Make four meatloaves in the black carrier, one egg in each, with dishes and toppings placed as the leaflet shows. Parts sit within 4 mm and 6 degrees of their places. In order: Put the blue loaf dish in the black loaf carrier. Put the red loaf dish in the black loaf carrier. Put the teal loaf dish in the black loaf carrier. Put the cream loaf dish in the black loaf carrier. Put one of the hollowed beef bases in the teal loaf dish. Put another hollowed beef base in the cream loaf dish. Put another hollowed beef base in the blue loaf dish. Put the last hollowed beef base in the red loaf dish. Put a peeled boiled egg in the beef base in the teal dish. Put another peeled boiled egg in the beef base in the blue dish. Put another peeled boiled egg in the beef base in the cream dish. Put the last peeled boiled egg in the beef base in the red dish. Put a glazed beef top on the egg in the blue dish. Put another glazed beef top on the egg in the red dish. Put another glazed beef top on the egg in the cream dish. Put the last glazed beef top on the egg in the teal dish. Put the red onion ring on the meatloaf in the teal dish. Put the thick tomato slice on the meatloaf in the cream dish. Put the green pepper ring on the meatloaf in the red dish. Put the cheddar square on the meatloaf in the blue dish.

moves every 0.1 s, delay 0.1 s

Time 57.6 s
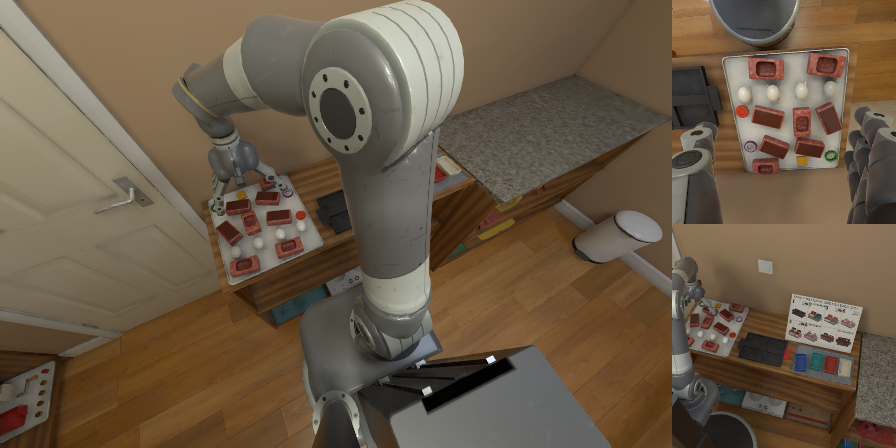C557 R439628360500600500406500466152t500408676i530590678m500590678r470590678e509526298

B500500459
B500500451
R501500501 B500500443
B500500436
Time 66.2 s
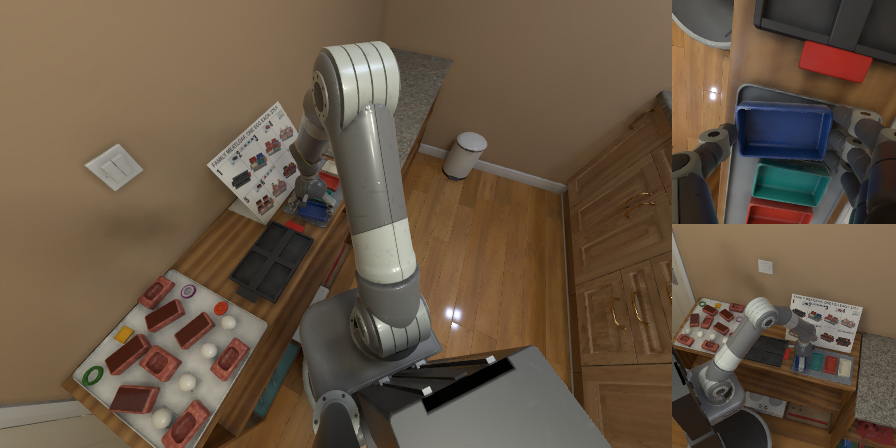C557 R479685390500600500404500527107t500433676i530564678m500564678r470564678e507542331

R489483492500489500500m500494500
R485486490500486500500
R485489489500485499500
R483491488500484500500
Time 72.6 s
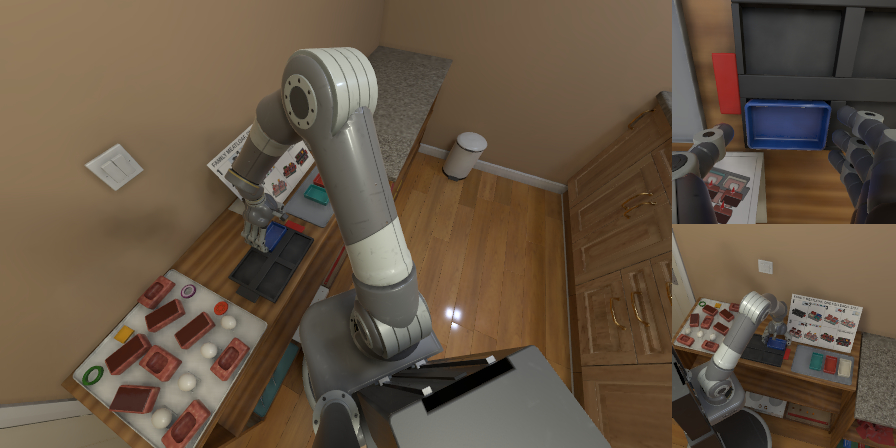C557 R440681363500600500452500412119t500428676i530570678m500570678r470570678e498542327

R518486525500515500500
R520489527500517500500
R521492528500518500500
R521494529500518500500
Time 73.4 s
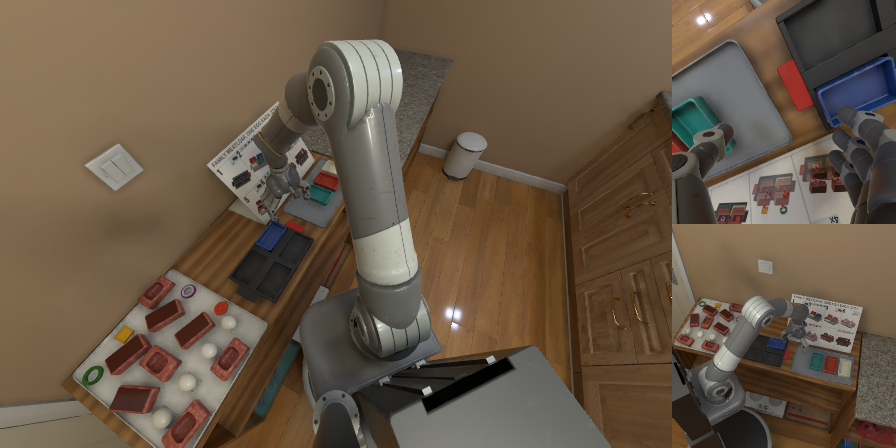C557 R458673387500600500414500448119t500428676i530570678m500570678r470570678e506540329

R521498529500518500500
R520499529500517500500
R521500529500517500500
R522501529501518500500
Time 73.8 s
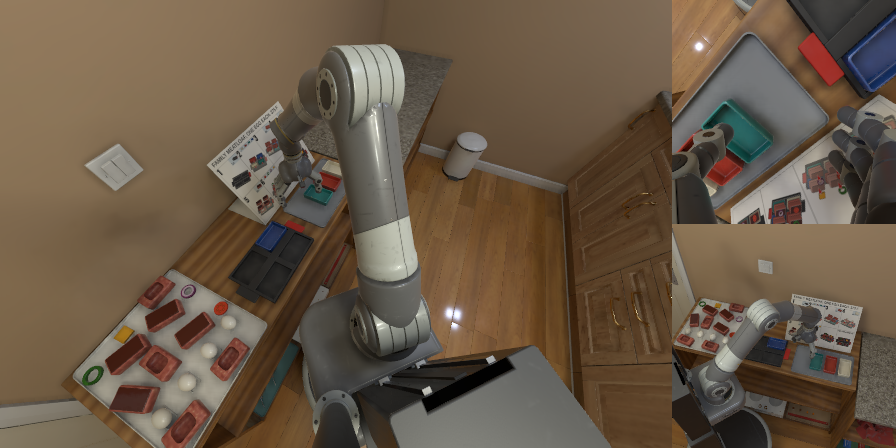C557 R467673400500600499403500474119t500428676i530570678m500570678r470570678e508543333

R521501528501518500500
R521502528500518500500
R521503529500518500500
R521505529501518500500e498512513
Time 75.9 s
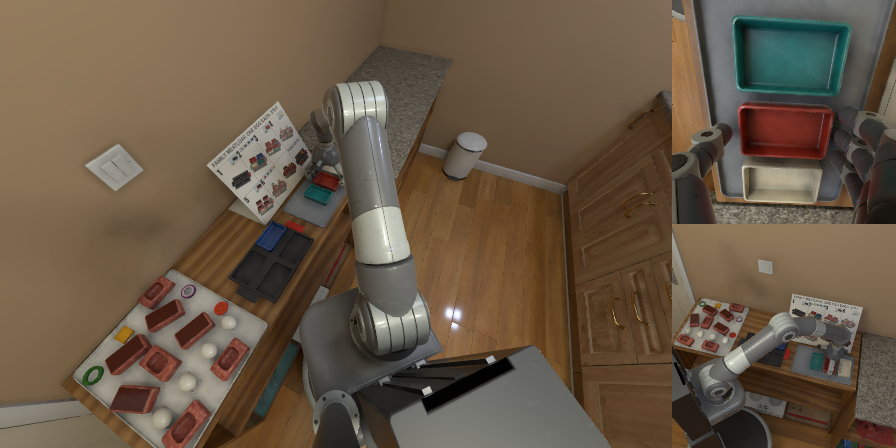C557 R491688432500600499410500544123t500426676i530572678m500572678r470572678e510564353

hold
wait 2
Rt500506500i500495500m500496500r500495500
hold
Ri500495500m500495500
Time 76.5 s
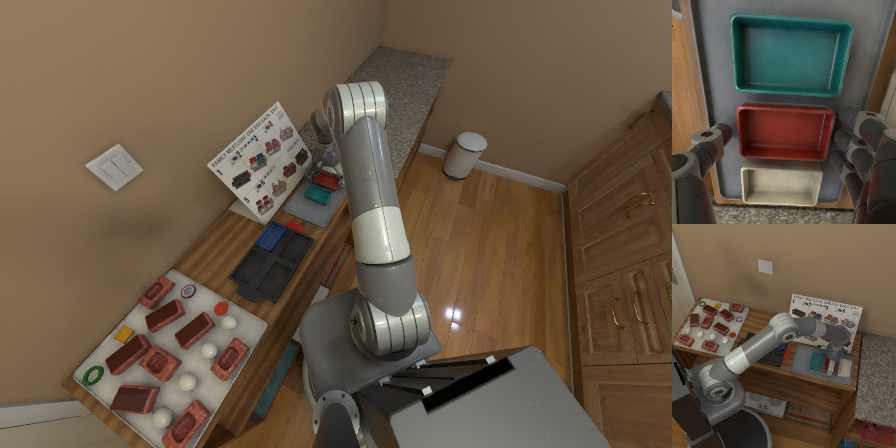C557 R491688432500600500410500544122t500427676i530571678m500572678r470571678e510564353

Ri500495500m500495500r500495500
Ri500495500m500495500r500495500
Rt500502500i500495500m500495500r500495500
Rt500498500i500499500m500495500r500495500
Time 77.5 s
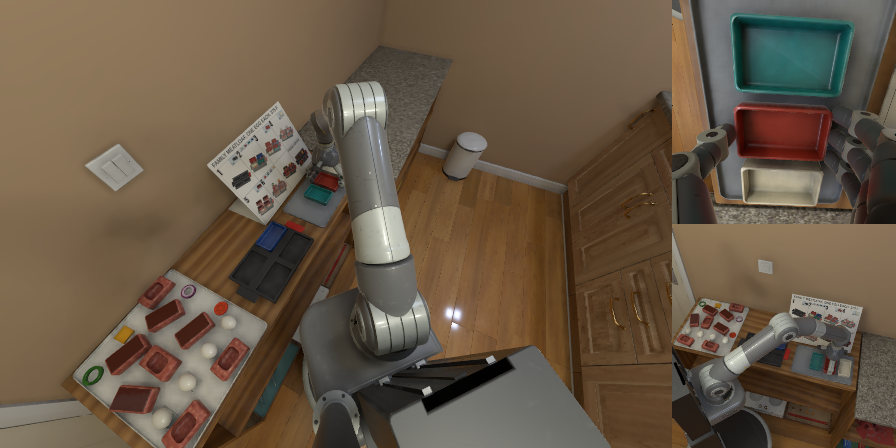C557 R491688432500600500410500544108t500432676i530563678m500563678r470563678e510564353

R500492500
R499484499
R499476498i500493500m500494500r500493500
R494472491500504500500
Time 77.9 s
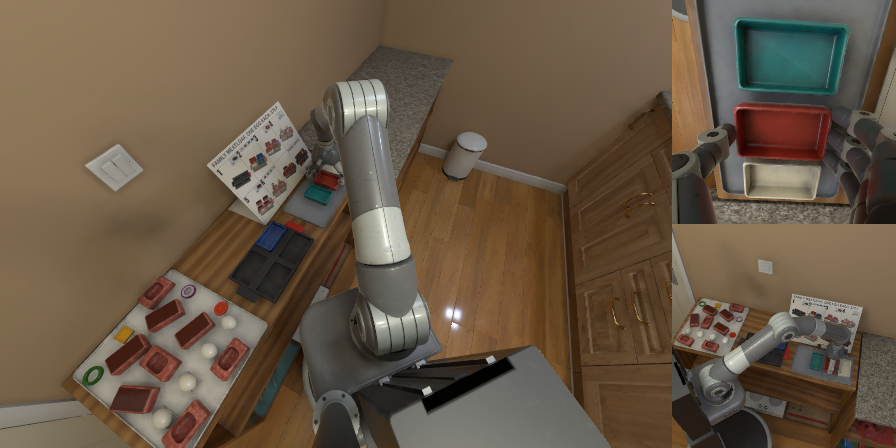C557 R491685432500600500410500544107t500432676i530563678m500562678r470562678e511562352

R487473480500509500500
R480476470500513500500
R476481463500516499500
R474486460500518499500
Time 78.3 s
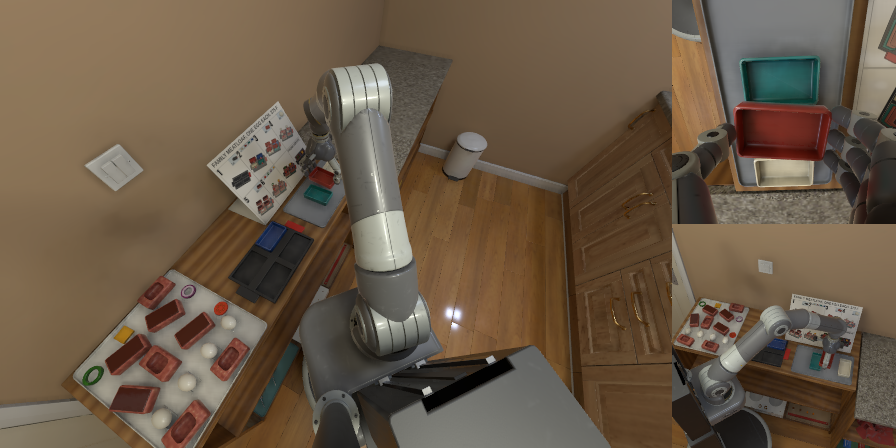C557 R486673424499600500416499555107t500431676i530562678m500562678r470562678e508552343

R473490460499518500500
R473492459499518500500
R474493460499518500500
R473494459499518500500
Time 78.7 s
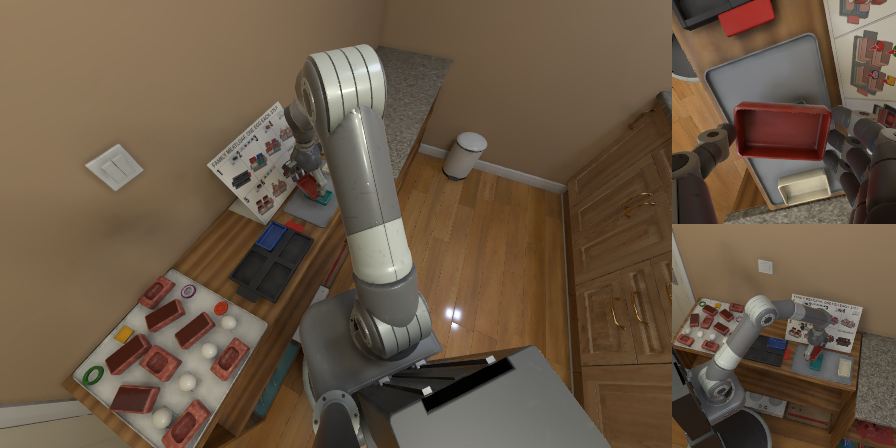C557 R474669406500600501435500576107t500431676i530562678m500562678r470562678e502542330

R474496460500518500500
R474498460500518500500
R473499459499517500500
R474500459499517500500
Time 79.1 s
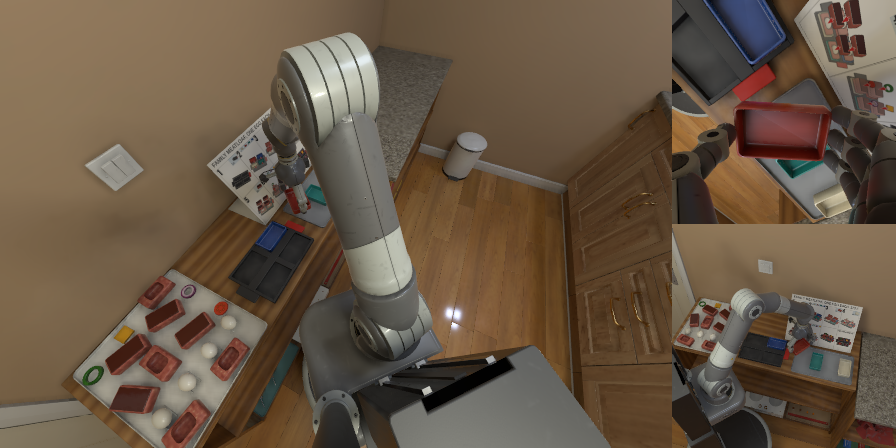C557 R462667388500600501459499591107t500431676i530562678m500562678r470562678e497537318

R474500460499518500500
R473501459499518500500
R473502460499518500500
R474504460499518500500
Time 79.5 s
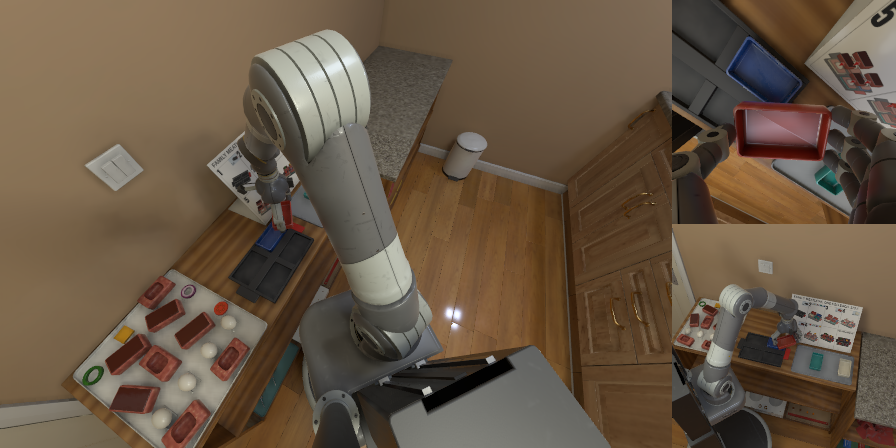C557 R450667370500600500486500599107t500431676i530562678m500562678r470562678e493534309

R474505459500517500500
R474507459500517500500
R474509459500518500500
R474511462500517501500
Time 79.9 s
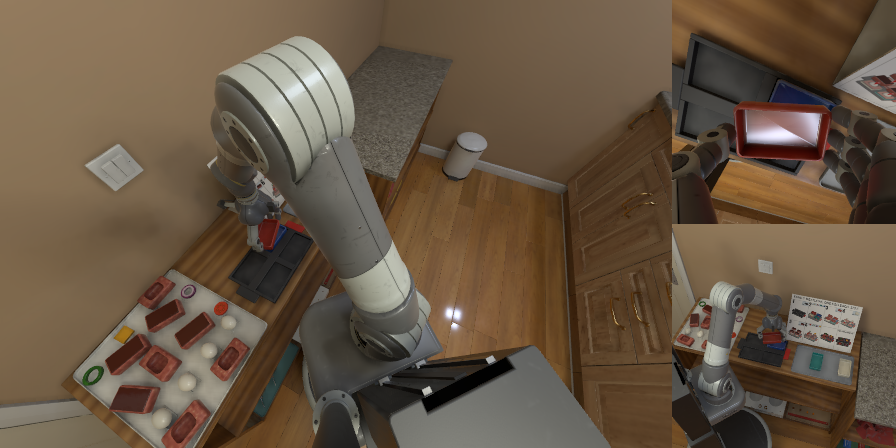C557 R438670352500600500514500599107t500431676i530562678m500562678r470562678e488533301

R477513465500515501500
R481515470499513500500
R485517477499511500500
R490517485500507501500
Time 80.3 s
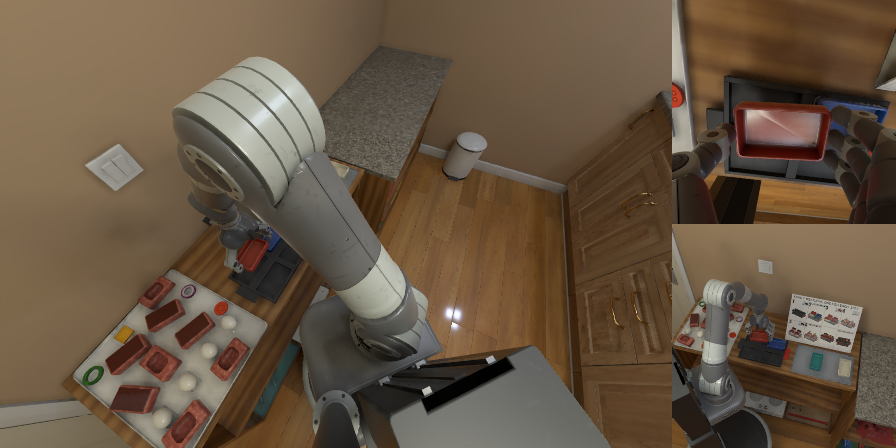C557 R428676336501600500537500593107t500431676i530562678m500562678r470562678e481535295

R496515491500503501500
R498509497
hold
R500500500500500500500
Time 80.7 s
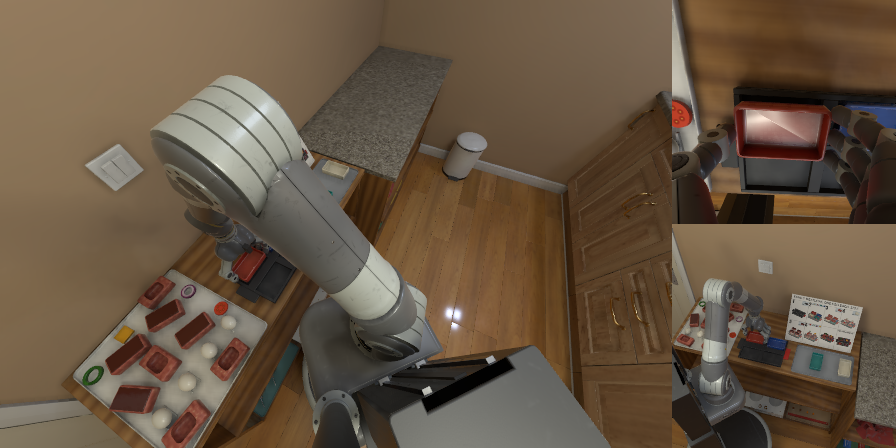C557 R425682332500600500544500590107t500431676i530562678m500562678r470562678e476537294

hold
hold
R501500499506501504500
R501502498510501507500
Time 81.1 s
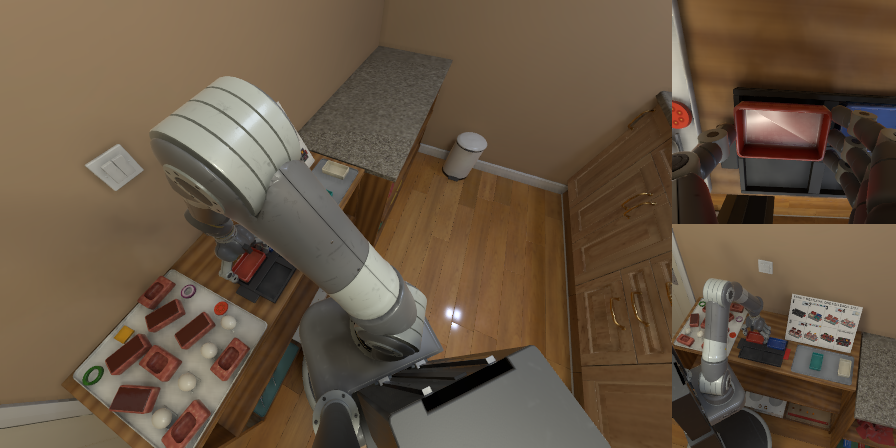C557 R425683332500600500544500590107t500431676i530562678m500562678r470562678e476538294

R501503497507500505500
R500504499
R501504498501500500500
R503502496500500499500
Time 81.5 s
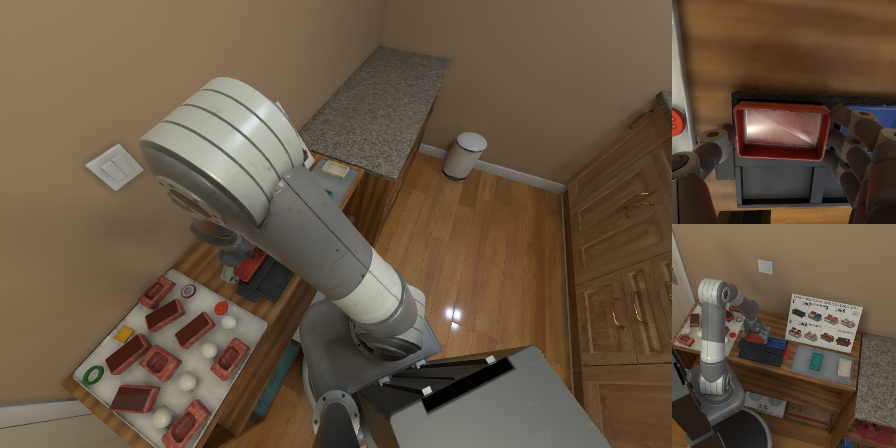C557 R425684331493599510545494589107t500431676i530562678m500562678r470562678e477536290

R502502497498500498500
R499505501495500497500
R499508503493500496500
R499507504493500496500
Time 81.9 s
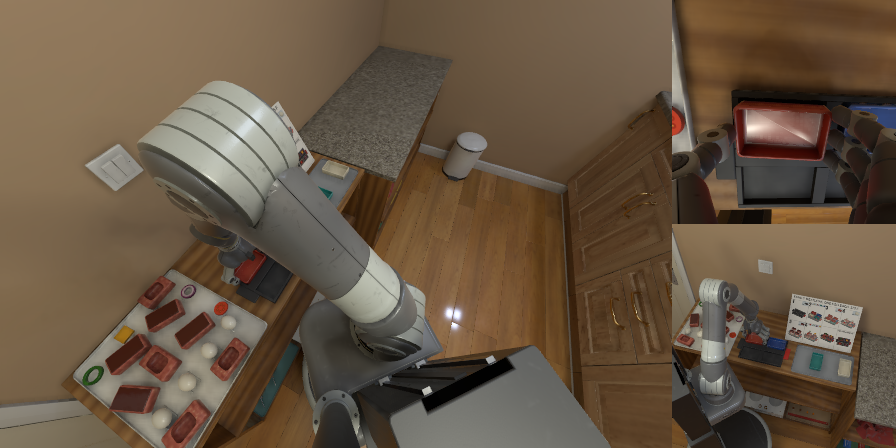C557 R425686330496600507545496589107t500431676i530562678m500562678r470562678e475537292

R499503502
hold
hold
R500500500
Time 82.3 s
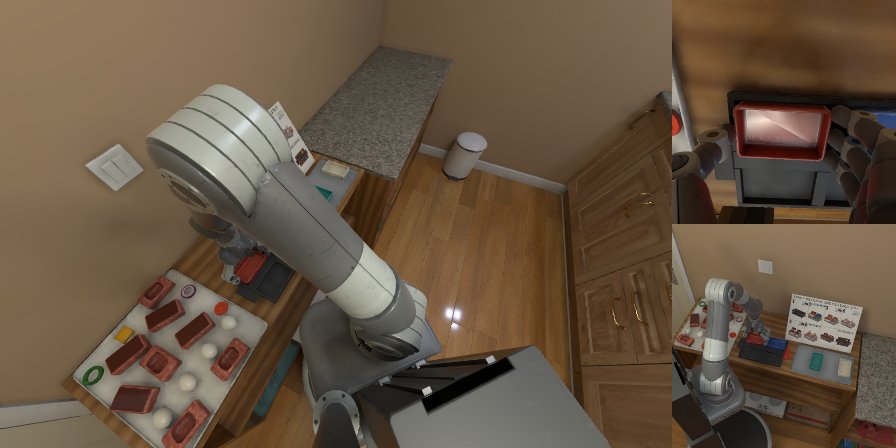C557 R425688331500600500544500590107t500431676i530562678m500562678r470562678e473540296

Rt500509500i500496500m500496500r500496500
Rt500503500i500499500m500499500r500499500
R500500499t500499500i500501500m500501500r500501500
Rt500498500i500502500m500502500r500502500
Rt500497500i500503500m500503500r500503500
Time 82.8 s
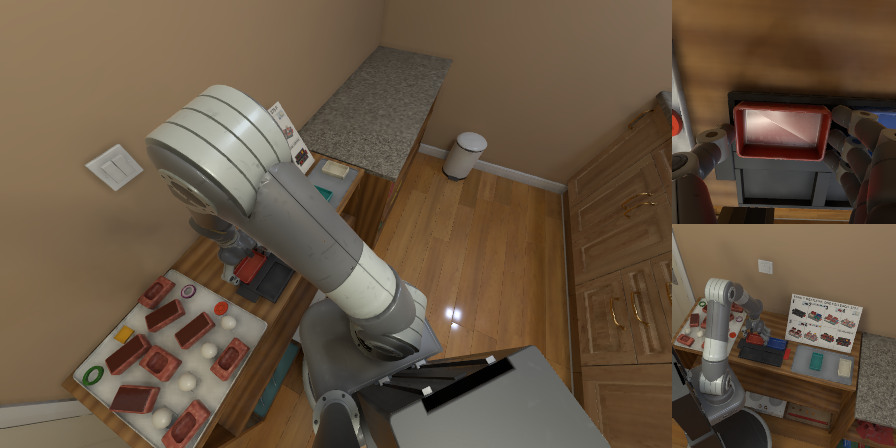C557 R424688331500600501544500590110t500430676i530563678m500563678r470563678e473540296

Rt500496500i500504500m500505500r500505500
Rt500496500i500506500m500506500r500507500
Rt500499500
hold
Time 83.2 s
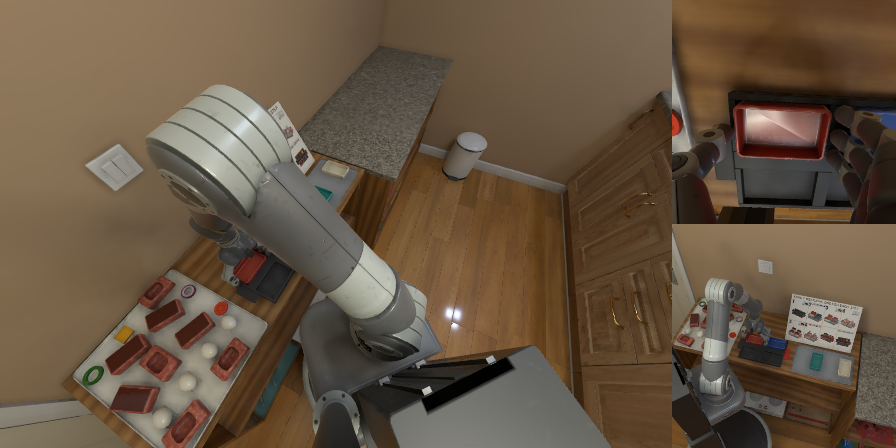C557 R424688331500600500545500590118t500426676i530568678m500568678r470568678e473540296

Rt500501500m500503500
R500500501i500502500r500503500
R500499501
R500493501i500503500m500503499
R502486502r500503499
R506481508500496500500i500501500
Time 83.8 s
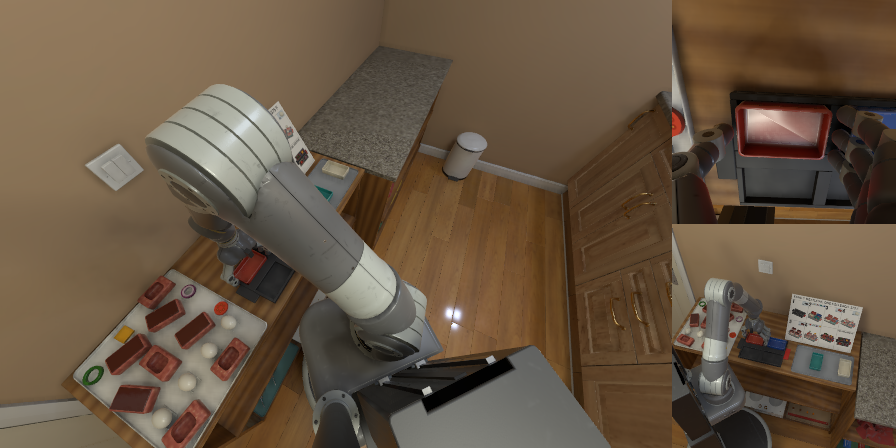C557 R424687331500600500545500590119t500427676i530570678m500570678r470570678e474539295

R511480515499492499500i500499500m500499500r500500499
R516483523499488499500r500499500
R519487529500485500500
R521490532500483500500
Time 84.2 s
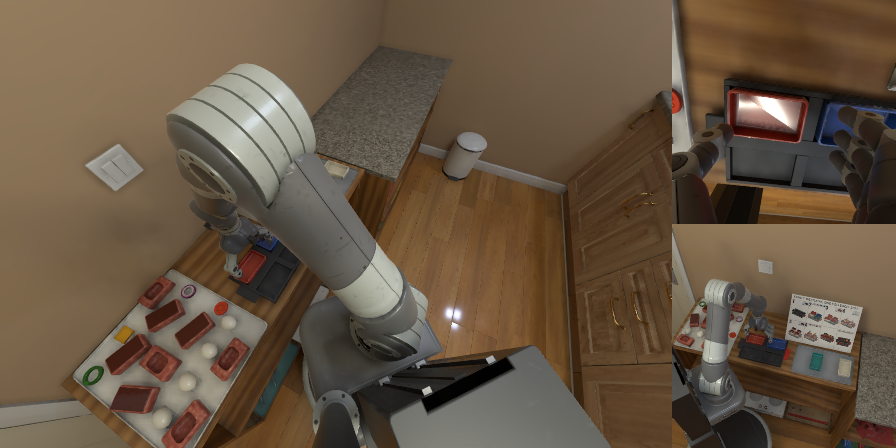C557 R429678337500600500534500594120t500427676i530571678m500571678r470571677e481535297

R523492533500482500500
R523493533500482500500
R523495533500482499500
R524496534500482499500
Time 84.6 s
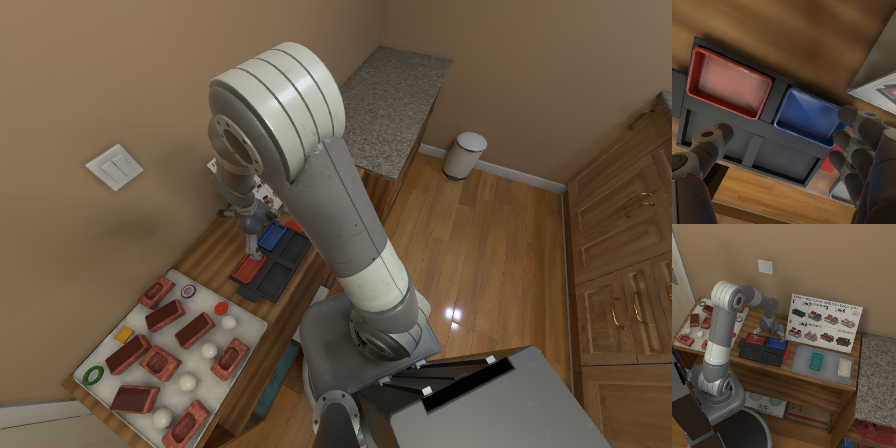C557 R439674352499600500507500600120t500427676i530570678m500570678r470570678e488534303

R524498534500482500500
R523498534500482500500
R523498533500482500500
R523499533500482500500
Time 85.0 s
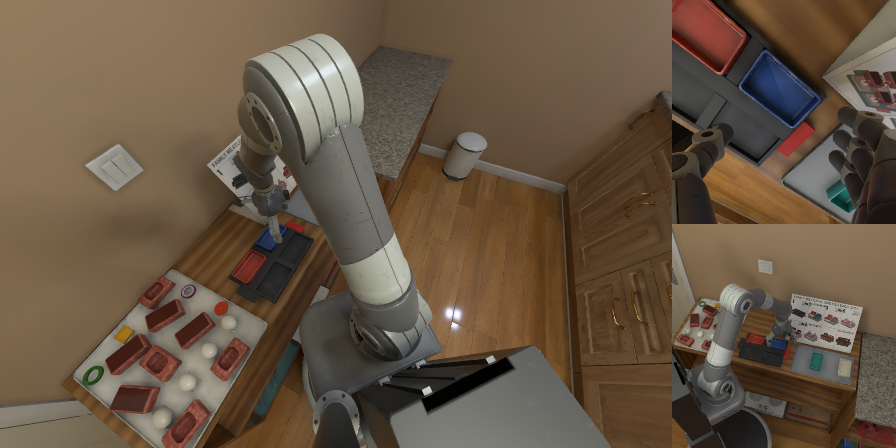C557 R449673367500600500478500598120t500427676i530570678m500570678r470570678e492535311

R524500534501482500500
R523501534501482500500
R523501533500482500500
R523502533500482500500
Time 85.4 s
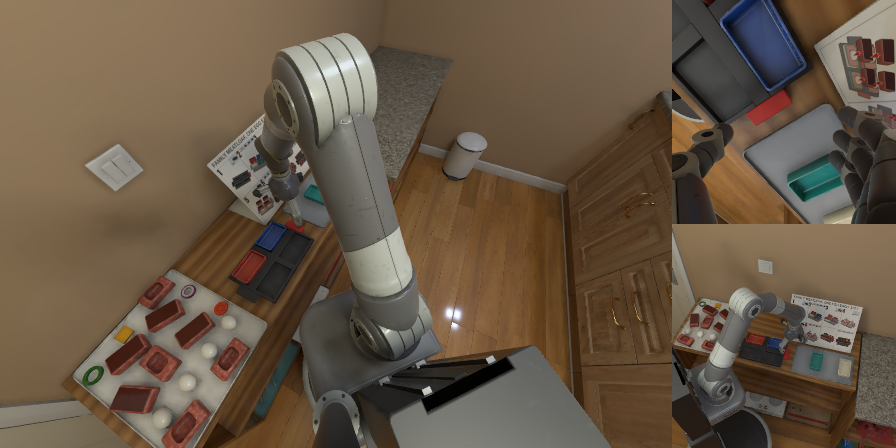C557 R460673382500600500451500587120t500427676i530570678m500570678r470570678e497537319

R524503534500482500500
R524504534500483500500
R523505534501483500500
R521507531501483500500
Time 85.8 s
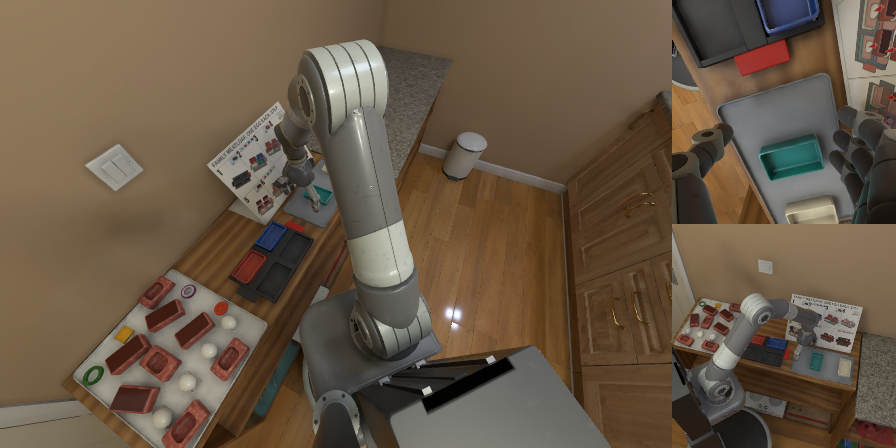C557 R470674397500600499429500570120t500427676i530570678m500570678r470570678e503542329

R519508528501484500500
R517509524501487500500
R514510519500490500500
R509511512500494500500
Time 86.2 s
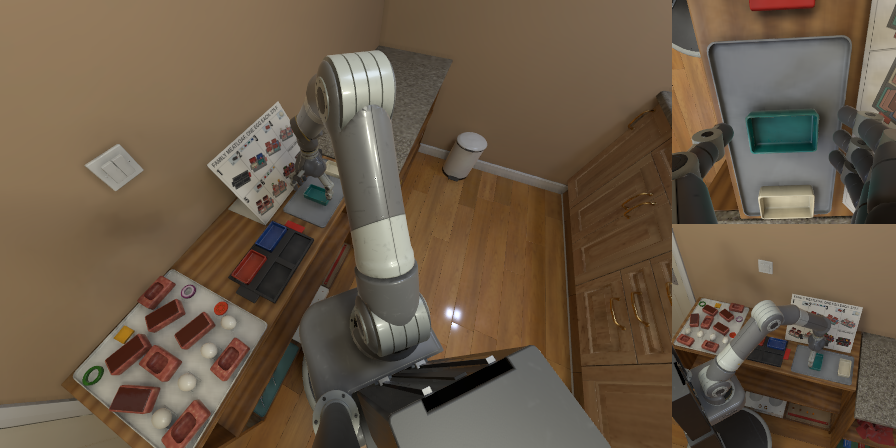C557 R479678410500600500414500551120t500427676i530570678m500570678r470570678e508547338

R505510507501497500500
R502506503501498500500
hold
hold
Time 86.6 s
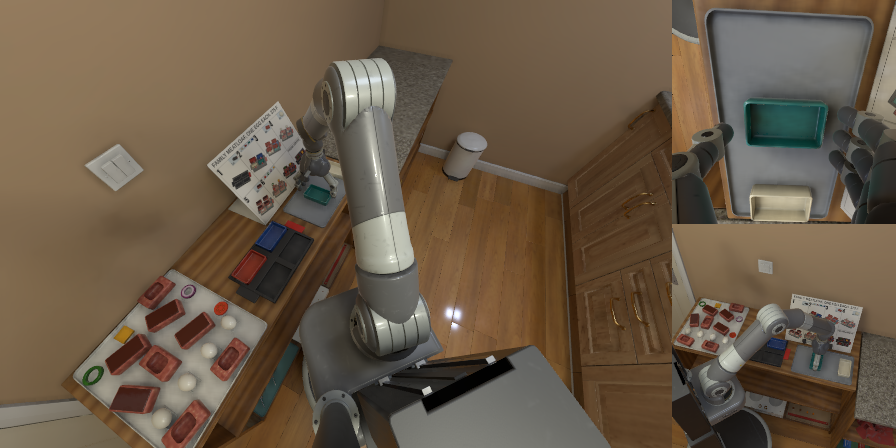C557 R482682413500600500411500545120t500427676i530570678m500570678r470570678e509551342

hold
R499504500t500498500i500502500m500502500r500502500
R499508500
R500512500
